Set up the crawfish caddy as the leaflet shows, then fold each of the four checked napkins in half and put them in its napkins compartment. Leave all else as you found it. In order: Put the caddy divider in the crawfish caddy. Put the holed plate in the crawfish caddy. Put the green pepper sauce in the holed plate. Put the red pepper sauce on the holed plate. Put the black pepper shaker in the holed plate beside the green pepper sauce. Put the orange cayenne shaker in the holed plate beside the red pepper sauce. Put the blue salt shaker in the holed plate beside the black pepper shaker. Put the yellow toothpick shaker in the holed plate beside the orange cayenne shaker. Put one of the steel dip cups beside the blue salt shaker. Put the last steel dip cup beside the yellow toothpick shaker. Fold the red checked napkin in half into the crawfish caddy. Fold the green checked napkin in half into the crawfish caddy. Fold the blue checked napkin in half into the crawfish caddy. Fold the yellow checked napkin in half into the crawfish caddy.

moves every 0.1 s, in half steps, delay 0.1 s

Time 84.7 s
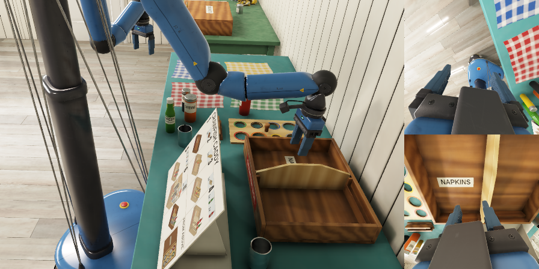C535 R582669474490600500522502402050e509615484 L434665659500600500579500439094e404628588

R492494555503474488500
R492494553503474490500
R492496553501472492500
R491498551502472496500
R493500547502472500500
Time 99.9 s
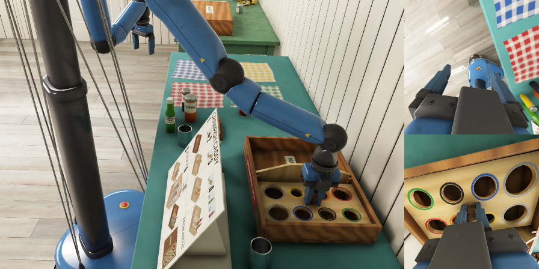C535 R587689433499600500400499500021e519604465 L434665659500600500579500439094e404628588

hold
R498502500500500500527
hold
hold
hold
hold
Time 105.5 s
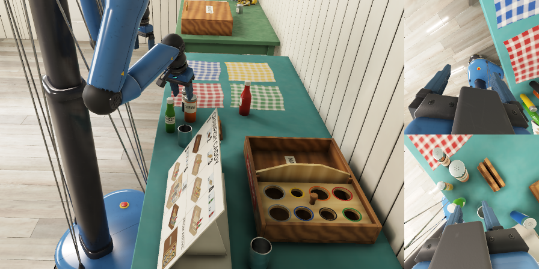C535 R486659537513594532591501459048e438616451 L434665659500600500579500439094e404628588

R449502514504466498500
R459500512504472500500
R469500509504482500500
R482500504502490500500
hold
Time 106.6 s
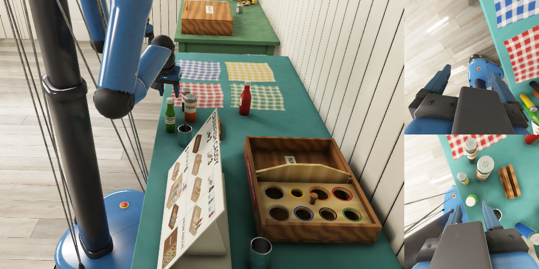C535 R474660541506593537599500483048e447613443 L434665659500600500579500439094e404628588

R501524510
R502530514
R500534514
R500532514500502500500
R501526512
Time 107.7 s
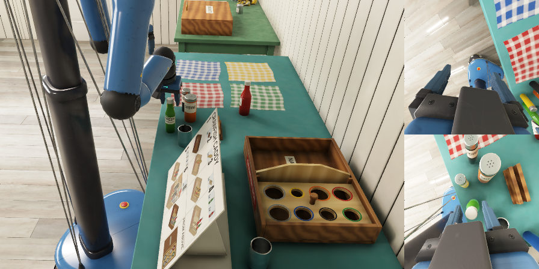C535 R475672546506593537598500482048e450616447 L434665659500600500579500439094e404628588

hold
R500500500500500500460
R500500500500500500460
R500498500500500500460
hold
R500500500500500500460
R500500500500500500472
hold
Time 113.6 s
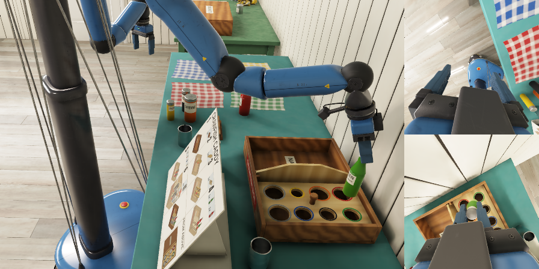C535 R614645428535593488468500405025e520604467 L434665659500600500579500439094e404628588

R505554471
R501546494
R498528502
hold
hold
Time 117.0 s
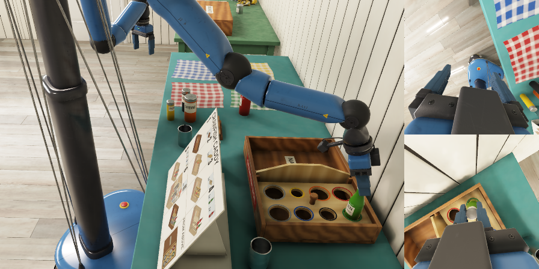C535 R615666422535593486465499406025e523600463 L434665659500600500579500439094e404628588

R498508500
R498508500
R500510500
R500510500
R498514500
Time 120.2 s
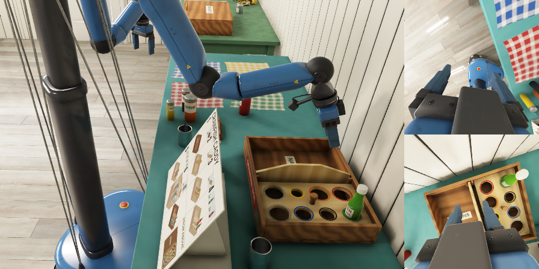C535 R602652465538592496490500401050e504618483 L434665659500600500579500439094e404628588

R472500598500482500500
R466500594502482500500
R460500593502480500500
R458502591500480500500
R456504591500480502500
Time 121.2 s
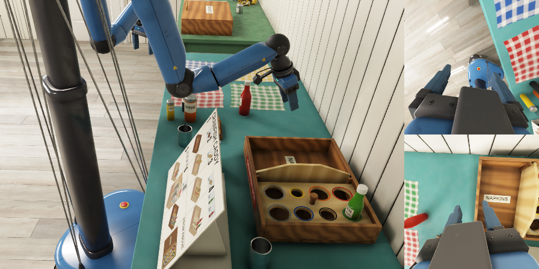C535 R581653517536593510527500404050e486625496 L434665659500600500579500439094e404628588

R454502592502480500500
R455500589500480500500
R455502589500480502500
R456504591500480502500
R456502591502480500500
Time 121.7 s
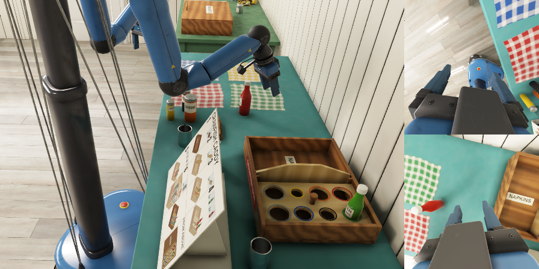C535 R568653543534593516544500410050e481626501 L434665659500600500579500439094e404628588

R453502590502480500500
R453502590500480500500
R456500591500480500500
R457500587502480502500
R463502570502484502500
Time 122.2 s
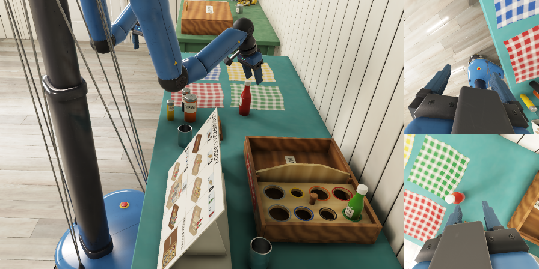C535 R555654569531593522560499420050e480626507 L434665659500600500579500439094e404628588

R475502551502490500500
R487500526500494500500
hold
hold
hold
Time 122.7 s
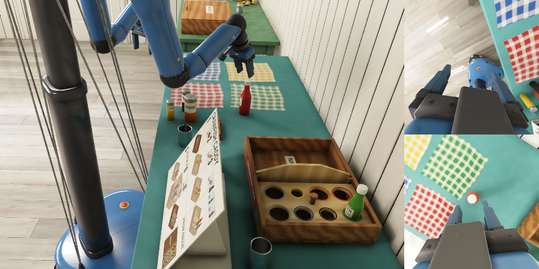C535 R549654581528593525567499426050e481625511 L434665659500600500579500439094e404628588

hold
hold
R502506502
R504514504
R509522505
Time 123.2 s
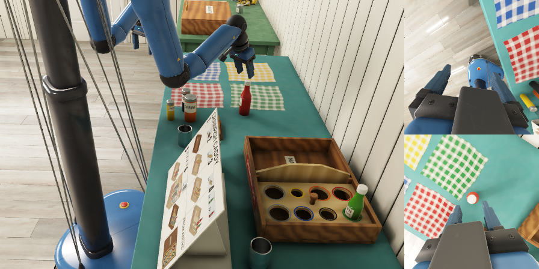C535 R550656581528593525567500426050e481625511 L434665659500600500579500439094e404628588

R511528507
R511532509
R511532509502502500500
R509530509
R509530507
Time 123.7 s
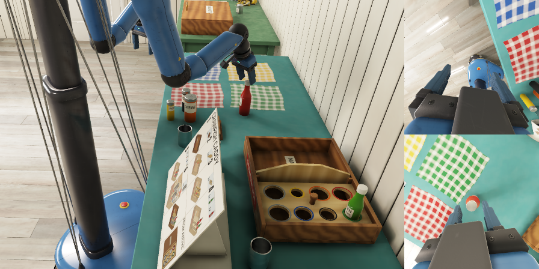C535 R553664583528593525567500425050e482624511 L434665659500600500579500439094e404628588

R507524505
R504516504
R502508502
hold
R500500500
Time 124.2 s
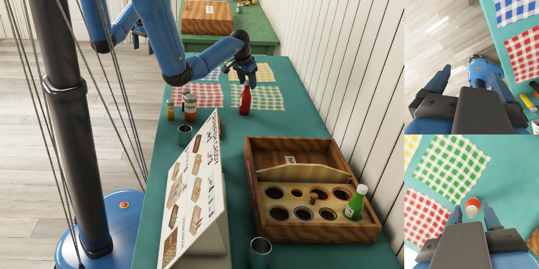C535 R554669584528593525567500425050e483624512 L434665659500600500579500439094e404628588

hold
hold
R500498500500500500460
R500500500500500500460
R500500500500500500460
hold
hold
R500498500500500500463
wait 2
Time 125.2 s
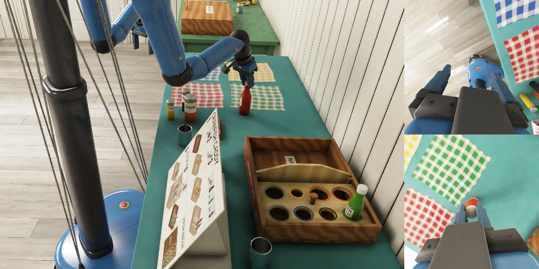C535 R554669584528593525567500425025e483624512 L434665659500600500579500439094e404628588

hold
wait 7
R500476500
R502452496
R510434483500504500500
R520426466500508500500
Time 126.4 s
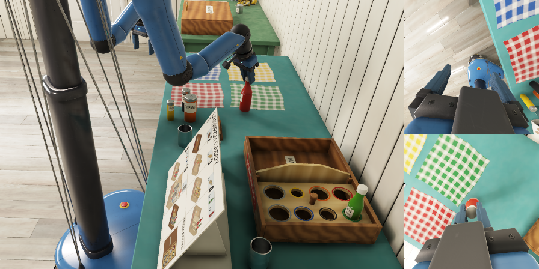C535 R555662583528593525566500425025e483624513 L434665659500600500579500439094e404628588

R536438444500514500500
R548458426500520500500
R552466420500520500500
R551466418500520500500
R551466418500522500500
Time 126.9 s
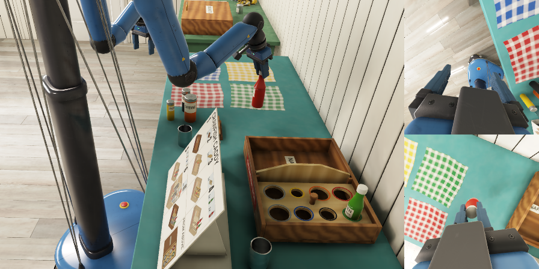C535 R566648565531593521554501416025e487623510 L434665659500600500579500439094e404628588

R550466420500522498500
R550468418500520498500
R549472416498520500500
R549480414498522500500
R547488412500522500500
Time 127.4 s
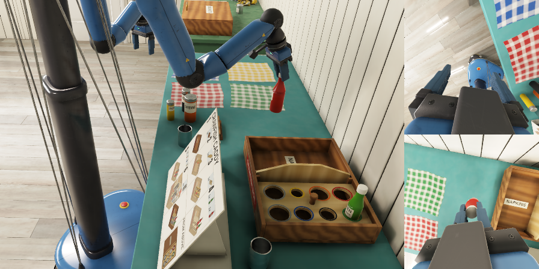C535 R580640542535593514536501407025e494622506 L434665659500600500579500439094e404628588

R545492411500522500500
R545496411500520498500
R545496411500520498500
R545494411500522500500
R543494411500522500500
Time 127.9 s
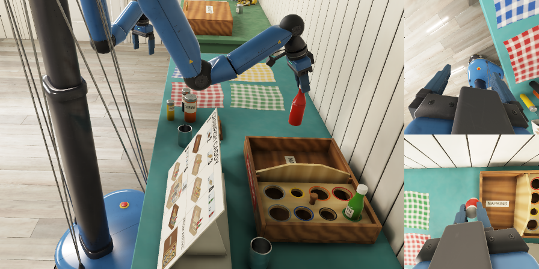C535 R593639517537593507516501401025e500620500 L434665659500600500579500439094e404628588

R543496411498522500500
R545496411498520500500
R543496411500520498500
R538496407500522498500
R532496406500520500500
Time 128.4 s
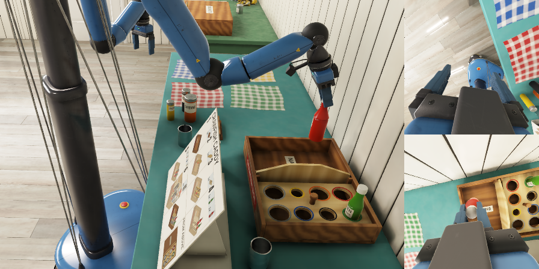C535 R606639492538593499496501400025e509616493 L434665659500600500579500439094e404628588

R526498405500518500500
R518500404500518500500
R516500402500518500500
R516502402498518500500
R516502402498518498500
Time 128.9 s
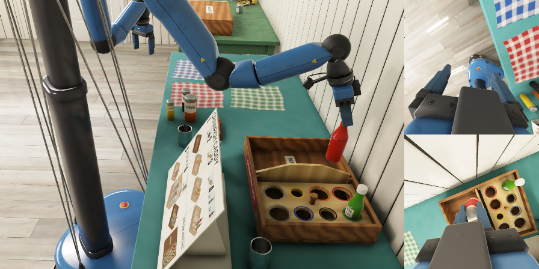C535 R612639464536593493478501403025e516611483 L434665659500600500579500439094e404628588

R514506406500516498500
R512530424500512500500
R508552447500510500500
R503558474
R499548494
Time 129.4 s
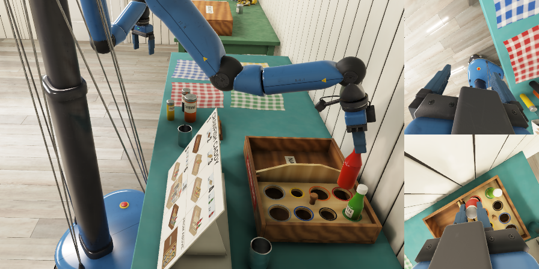C535 R615648443535593488466501406025e519606474 L434665659500600500579500439094e404628588

R498526504
hold
hold
hold
hold
hold
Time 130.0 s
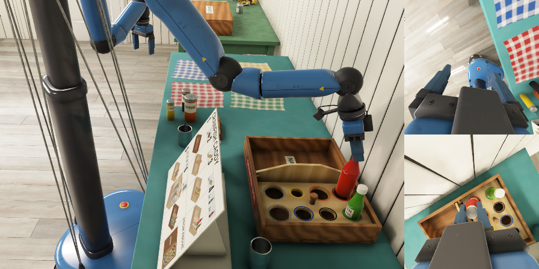C535 R616653443535593488466501406025e519607474 L434665659500600500579500439094e404628588

R498502498
R496506498498500500500
R496508498
R498508500
R500508500
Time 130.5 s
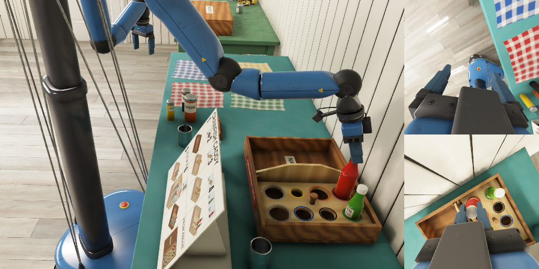C535 R615655443535593487466500406025e518607474 L434665659500600500579500439094e404628588

R500510500
R500508500
R498508500
R498508500
R498508500
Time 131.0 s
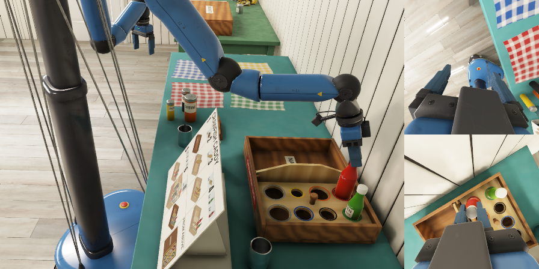C535 R615658443535593487466500406025e518607474 L434665659500600500579500439094e404628588

R500508500
R500508500
R500508500
R498508500
R498508500
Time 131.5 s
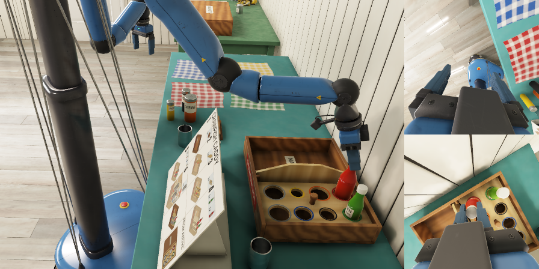C535 R615661443535593487466500406025e518608474 L434665659500600500579500439094e404628588

R498508500
R500508500
R500508500
R500508500
R498508500
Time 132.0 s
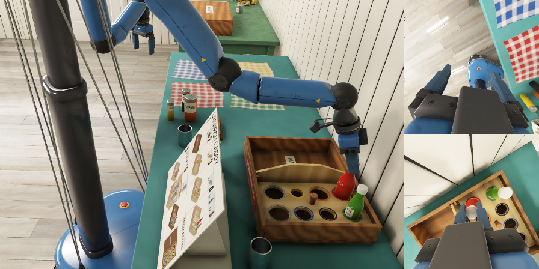C535 R615664443535593487466500406025e518607474 L434665659500600500579500439094e404628588

R498508500
R498510500
R498512500
R500498500
hold
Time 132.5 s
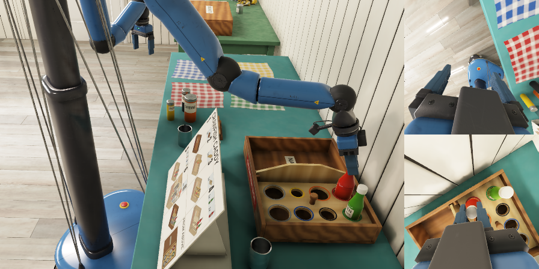C535 R615665443536592487466500406025e518607474 L433665659500600500579500439094e404628588

hold
hold
hold
hold
R498500500500500500533
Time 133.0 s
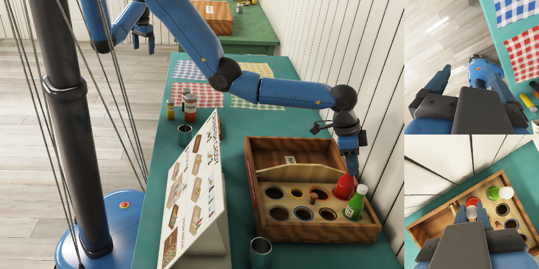C535 R615665443535593487466500406025e518607474 L434665659500600500579500439094e404628588

hold
hold
hold
hold
hold
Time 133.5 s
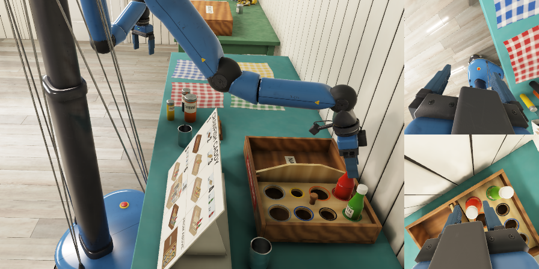C535 R615665443535593487466500406057e518608474 L434665659500600500579500439094e404628588

hold
hold
R492480503
R485458510
R473448529500496500500
R461448548500490502500
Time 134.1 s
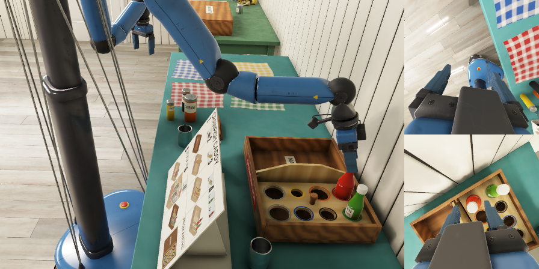C535 R613659445536593487466500406058e516609475 L434665659500600500579500439094e404628588

R457468569500484502500
R459492585500478502500
R460502593500476504500
R460502593500476504500
R458504593502478502500
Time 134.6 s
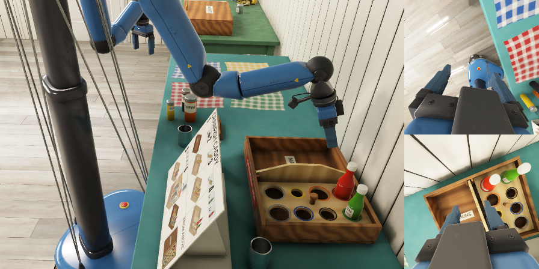C535 R601654466536593493484499401058e505617483 L434665659500600500579500439094e404628588

R458504591502478502500
R458502591500476502500
R456502591500476502500
R449502588500476504500
R445502582500476504500
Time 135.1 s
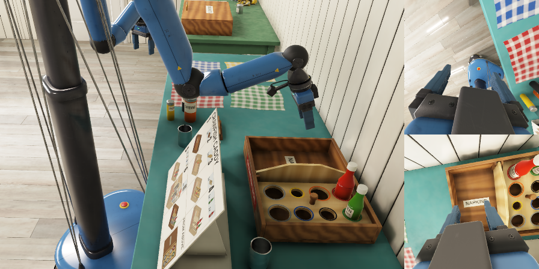C535 R589654492535594501506499400058e494623491 L434665659500600500579500439094e404628588

R440504579500474502500
R438506577500474502500
R436504575500476502500
R434504574500476502500
R434504574500476502500
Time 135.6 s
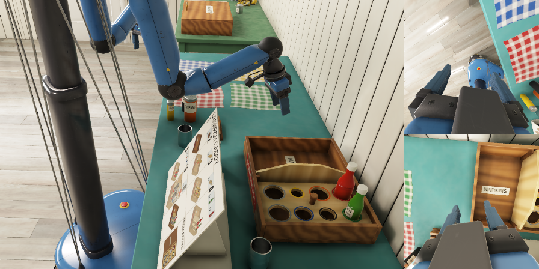C535 R572655514532594509529499404058e481627495 L434665659500600500579500439094e404628588

R434504576500476504500
R434504576500474504500
R435506573500474502500
R435504573500476502500
R434504576500476504500
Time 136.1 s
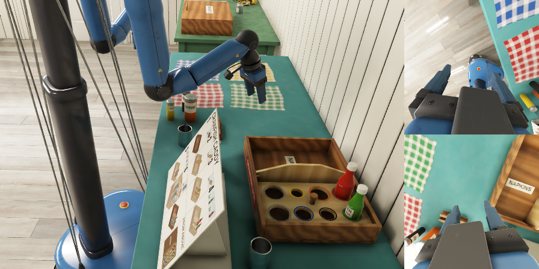C535 R553657535527595515551499414058e470628495 L434665659500600500579500439094e404628588

R434504576500476504500
R434504574500476502500
R434504574500474502500
R434506574500474502500
R429508568498476502500
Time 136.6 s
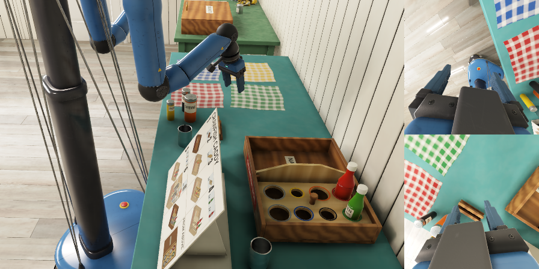C535 R534658556521596520570499429058e466629494 L434665659500600500579500439094e404628588

R422512563498476504500
R417516553500476504500
R414518545500476502500
R412520544498478502500
R412520542498478502500
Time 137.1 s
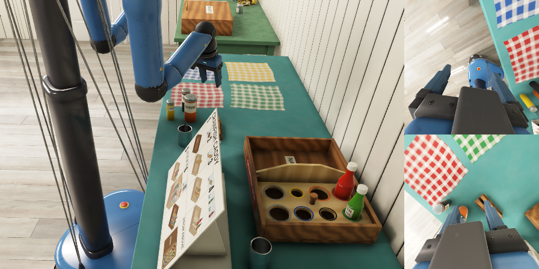C535 R512662571515596522585499447058e464629493 L434665659500600500579500439094e404628588

R412522542500478502500
R416520541500478502500
R431516534498482502500
R452512523498488502500
R475506513500494502500
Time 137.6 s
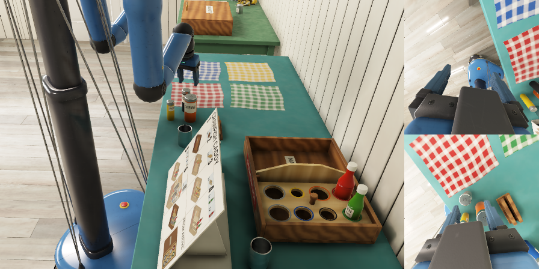C535 R490667581510597522593499464058e463629493 L434665659500600500579500439094e404628588

hold
hold
hold
hold
R500510504
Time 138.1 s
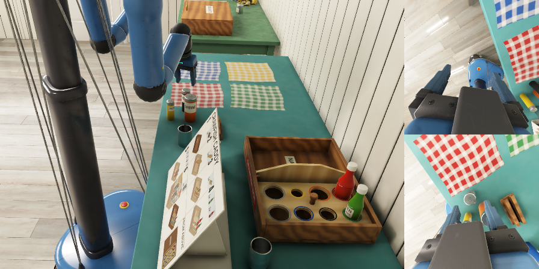C535 R488668582509597522594500465058e463629494 L434665659500600500579500439094e404628588

R501522506
R501532508500498500500
R501540512
R501546512
R501544512
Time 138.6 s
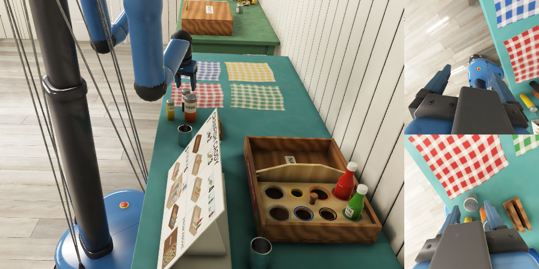C535 R489676585508597522594500466058e463629495 L434665659500600500579500439094e404628588

R501534510
R501524506
R500512502
hold
hold
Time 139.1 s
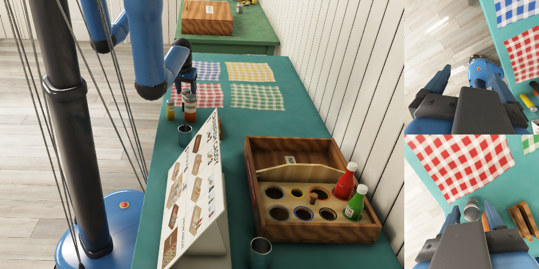C535 R489683587508597522594500466058e464629496 L434665659500600500579500439094e404628588

R500500500502500502460
R500500500502500502460
R500498500500500500460
R500498500500500498460
R500500500500500500463
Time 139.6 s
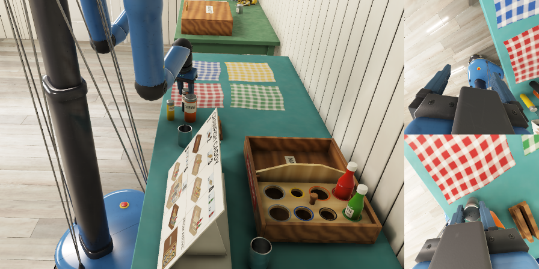C535 R489683587508597523594501466036e464629496 L434665659500600500579500439094e404628588

hold
hold
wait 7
R500480500
R502456500
R518438498500504500500
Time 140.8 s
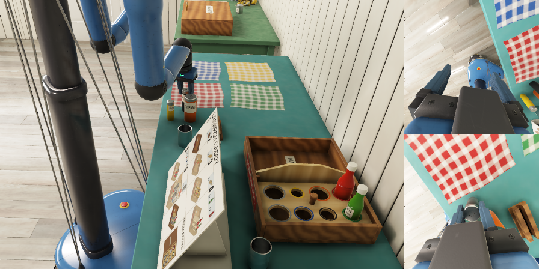C535 R489682587508597523594501466036e464629496 L434665659500600500579500439094e404628588

R538432496500510500500
R566448493500520500500
R587466491498526498500
R595474490498528498500
R595476488500528500500
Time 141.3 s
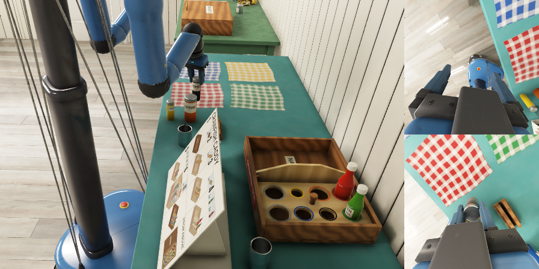C535 R502667585511597522589501453036e466628500 L434665659500600500579500439094e404628588

R594478480500528500500
R591478468500528498500
R581480451500526498500
R574484440500524498500
R571486432500524498500
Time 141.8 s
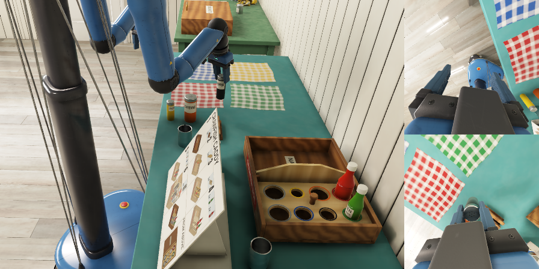C535 R528661577516597518573501432036e473627505 L434665659500600500579500439094e404628588

R569486428500524500500
R567488428500524500500
R569488430498524498500
R569486430498524498500
R567486430500524500500
